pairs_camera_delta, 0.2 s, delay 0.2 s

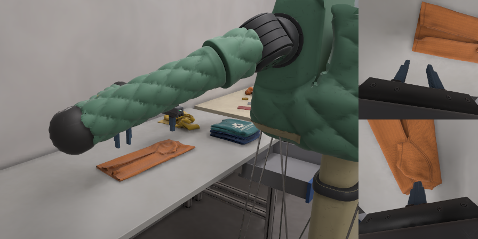R -34 46 1704, -1 95 31, -72 -22 66, 0. L -226 95 1364, 0 95 31, 70 -22 68, 44. Base. Camera 1473, 0 -95 -31

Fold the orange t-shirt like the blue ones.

R: position x=-51 y=-19 z=+41 rotation rx=+0.1 ry=+0.0 rz=+0.1 | L: position x=+0 y=+0 z=+0
